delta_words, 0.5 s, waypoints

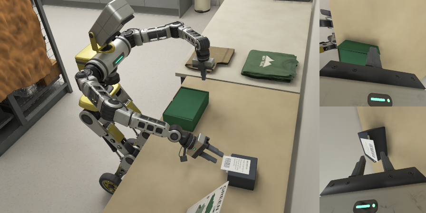R 149 990 822, 82 49 -27, -47 87 16, 44. L 154 950 1358, 3 100 -2, 90 -3 -44, 0. Base. Camera 1889, -6 64 77, 100 10 0

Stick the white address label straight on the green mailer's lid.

R right 25 down 16 near 10 tipaway 0 L down 1 open 1 B500500500
